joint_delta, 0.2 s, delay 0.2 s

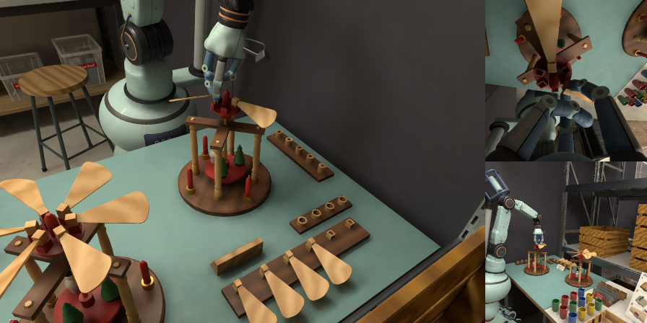R joints -12 -3 111 -13 70 118, 347 28 1080, -6 -19 -98, -17 -97 20, 20, tips 0 29 102, 12 5 148, -11 5 148. Torso joints 236. Base. Camera 958 -308 1432, -65 44 -62, 53 85 4

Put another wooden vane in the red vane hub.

R512516495518504501485t500500500i486497494m513498494 B500500500
